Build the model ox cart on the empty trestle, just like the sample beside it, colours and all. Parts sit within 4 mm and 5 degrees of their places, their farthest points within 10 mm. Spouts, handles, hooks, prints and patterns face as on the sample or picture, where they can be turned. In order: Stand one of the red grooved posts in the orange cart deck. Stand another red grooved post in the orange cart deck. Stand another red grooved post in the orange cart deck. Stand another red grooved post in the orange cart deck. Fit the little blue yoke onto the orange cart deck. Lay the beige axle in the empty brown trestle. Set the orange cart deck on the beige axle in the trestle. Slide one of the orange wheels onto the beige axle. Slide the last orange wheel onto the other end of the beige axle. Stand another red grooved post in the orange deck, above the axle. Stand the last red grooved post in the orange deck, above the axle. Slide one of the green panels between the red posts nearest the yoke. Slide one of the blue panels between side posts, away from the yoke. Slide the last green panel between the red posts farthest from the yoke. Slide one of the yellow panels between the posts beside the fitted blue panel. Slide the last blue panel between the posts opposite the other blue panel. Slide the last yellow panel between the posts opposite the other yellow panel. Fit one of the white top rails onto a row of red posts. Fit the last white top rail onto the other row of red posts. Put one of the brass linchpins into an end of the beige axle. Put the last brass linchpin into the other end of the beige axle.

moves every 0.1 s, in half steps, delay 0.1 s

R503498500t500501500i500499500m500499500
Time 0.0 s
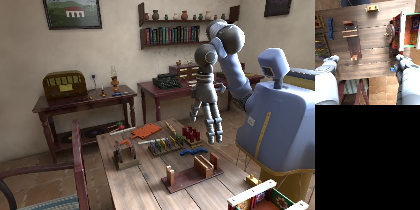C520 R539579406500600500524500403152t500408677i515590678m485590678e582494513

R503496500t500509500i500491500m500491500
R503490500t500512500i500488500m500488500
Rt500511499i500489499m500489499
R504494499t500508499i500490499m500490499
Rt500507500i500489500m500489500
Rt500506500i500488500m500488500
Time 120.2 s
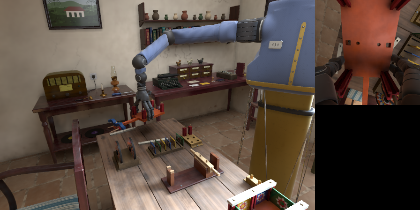C520 R471623544499600500568501427124t500426677i515572679m485572678e524499630

R562494409499508499500e469502446
R562496412499508499500e469498444
R560494411499508499500
R560496411500508500500
R562496412500508500500
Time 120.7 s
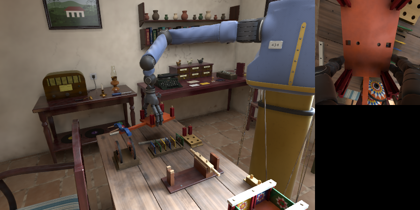C520 R487622519499600500563501422124t500426677i515572679m485572678e516499616

R562496412499508499500
R560496411499508499500e471504424
R560496411499508499500
R560494411499508499500
R562494412500508500500
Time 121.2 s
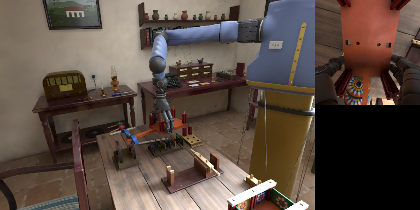C520 R502623495499600500556500417124t500426677i515572679m485572678e509501596

R562496412500508500500e480508412
R562496412499508499500e483504410
R559496412499508499500e485496404
R560496413500508500500e488488398
R559494412500508500500e491486401
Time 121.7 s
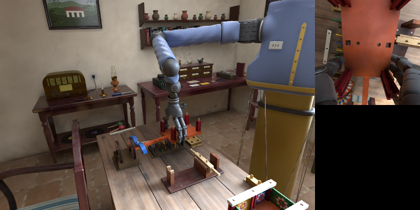C520 R519623469499600500549500413124t500426677i515572679m485572678e503501565

R560500413500506500500
R558504416500506500500
R553510421497508500500
R549524430497508500500e508522421
R539530446
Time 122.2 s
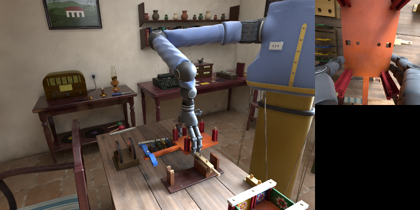C520 R534625447499600500542500409124t500426677i515572679m485572678e503504540

R529528459500502500500
R523526474500502500500
R514516483
R508508491
R506502497
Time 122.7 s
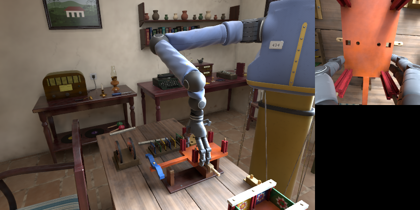C520 R539632438499600500540501408124t500426677i515572679m485572678e504508531

R504498499
hold
R503496500500502500500
R503496500
hold
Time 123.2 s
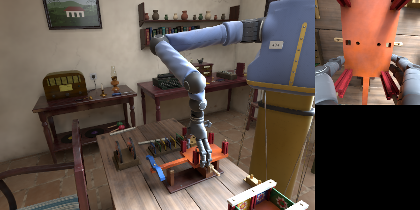C520 R539633438499600500540500408124t500426677i515572679m485572678e505509530

hold
R503498500
R503502500
R504506499501500499500
R504508499500502497500
R503508500
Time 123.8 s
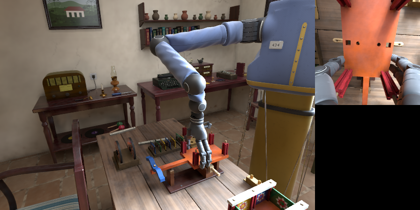C520 R540635437500600500539500408124t500426677i515572679m485572678e505509530

R501506501
R503506500
R503506500
R503508500
R503508500
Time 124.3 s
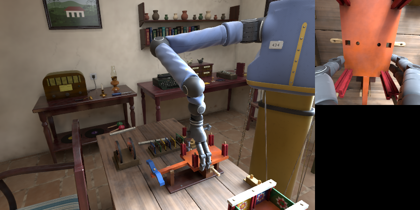C520 R539638437501600500539500408124t500426677i515572679m485572678e505511530

R504508501
R504510501
R503512500
R503512500
R503512500
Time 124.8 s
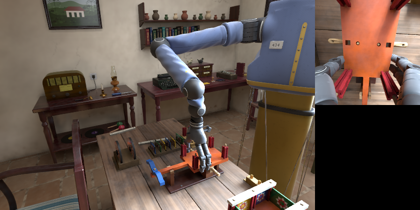C520 R539640437501600500539500408124t500426677i515572679m485572678e505513530

R503514500
hold
hold
hold
R503496500
hold
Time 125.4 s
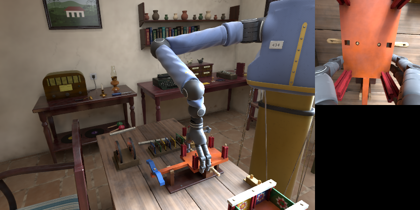C520 R539641437501600500539500408124t500426677i515572679m485572678e505514530

hold
hold
R504494501
hold
R503496500
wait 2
Rt500511501i500492501m500491501
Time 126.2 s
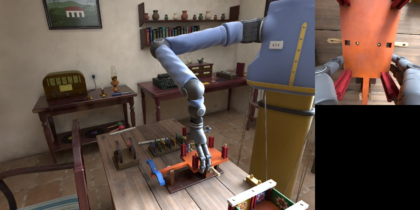C520 R539640437501600500539500408126t500424677i515573679m485573679e505513530

Rt500501500i500500501m500500501
Rt500499500i500502500m500502500
Rt500498500i500503500m500503500
R503498500t500496500i500503500m500503500
Rt500495500i500505500m500505500
Ri500503500
Rt500499500i500502499
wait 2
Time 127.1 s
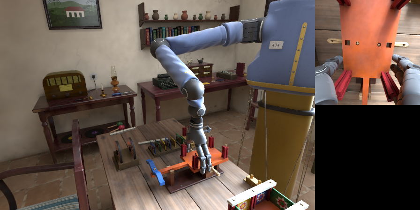C520 R539640437501600500539500408138t500419677i515579678m485579678e505513530

Ri500501500
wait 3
R503492500
R503484500
R503458500
R503430500
R503408500
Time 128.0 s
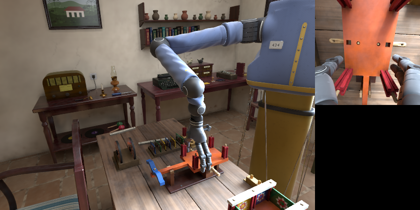C520 R539637437501600500539499408138t500419677i515579678m485579678e505512531

R501396501t500505500i500496500m500497500e494442509
R486402509503510500500t500512500i500488500m500489500
R466418517503520500500i500488500
R445450527500530500500t500508500i500488500m500489500
R434476533500536500500t500505500i500488500m500489500
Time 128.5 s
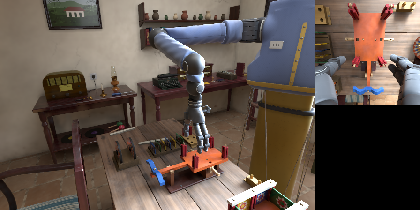C520 R536613439500600500532500405119t500429677i515570678m485571678e503498537

R431494536500538500500t500504500i500488500m500489500
R429498534501538501500t500506500i500488500m500489500e499428530
R432498534501538501500t500508500i500488500m500489500e500428525
R427492534501542501500t500509500i500488500m500489500e499462541
R428496539500540500500t500509500i500488500m500489500e499504550
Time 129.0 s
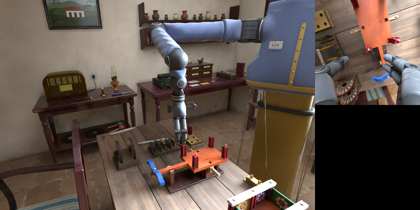C520 R515610449500600500495500400090t500439677i515550678m485553678e502488551

R431498536500538500500t500509500i500488500m500488500e499510544
R431500536500538500500t500508500i500488500m500488500e500508537
R432500534501538501500t500511500i500488500m500488500e500508531
R434496533500538503500t500512500i500488500m500487500e502508530
R434498533500538503500t500512500i500494500m500487500e502508530
